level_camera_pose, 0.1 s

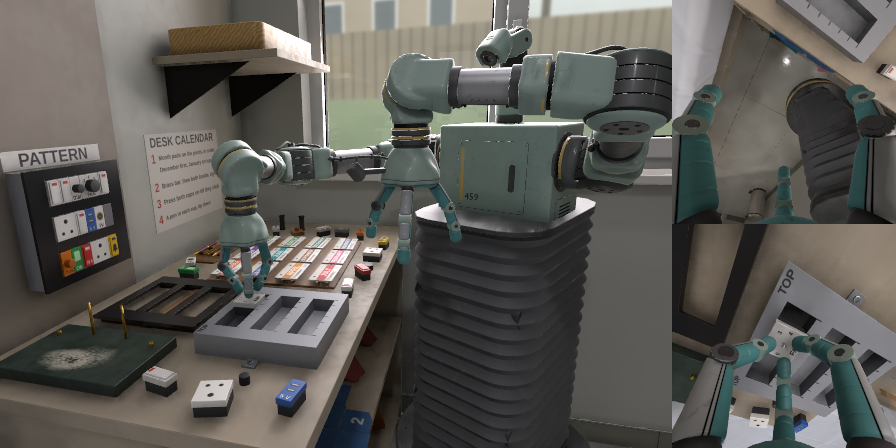R -182 324 797, 0 100 0, 96 0 -28, 22, tips 0 -19 147, 16 10 147, -16 9 147. L 114 200 678, 0 100 0, -70 0 71, 142, tips 0 82 147, 71 -41 147, -71 -41 147. Base. Camera 398, -1 24 97, 100 3 0
R455581449500600500596500472022t500500500i500500500m500500500 L529550420500600500430500571142t500500500i500500500m500500500 B500500500

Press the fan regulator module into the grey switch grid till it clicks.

R455585449500600500596500472022
